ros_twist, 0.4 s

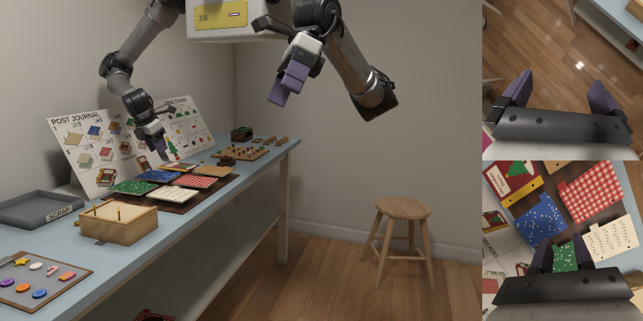R 175 -217 160, -40 2 -92, 7 100 -1, 36. L 330 381 384, 55 -8 -83, -63 -70 -34, 94. Base. Camera 949 770 443, -75 -60 -26, -63 78 -1

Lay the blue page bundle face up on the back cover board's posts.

right_twist: {linear: {x: -0.133, y: -0.045, z: -0.103}, angular: {x: -0.01, y: 0.24, z: 0.61}}
right_gripper: {position: 0.036}
left_twist: {linear: {x: 0.000, y: 0.000, z: 0.000}, angular: {x: 0.00, y: 0.00, z: 0.00}}
left_gripper: {position: 0.094}
cmd_vel: {linear: {x: 0.000, y: 0.000}, angular: {z: 0.000}}
